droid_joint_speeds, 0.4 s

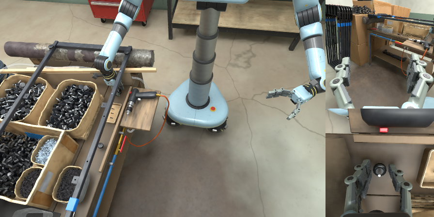R joints 3 29 71 35 -79 -103, 355 -448 7, -3 9 -100, 100 6 -2, 37. L joints -3 33 63 -47 70 -114, 428 340 168, 59 -80 -7, -80 -60 4, 104. Torso joints 555. Camera 990 3 938, -51 -16 -84, -21 98 -6

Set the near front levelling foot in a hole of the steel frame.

[-0.01, 0.00, 0.02, -0.02, 0.00, 0.01, 0.83, 0.00, 0.00, 0.00, 0.00, 0.00, 0.00, 0.00, 0.000]
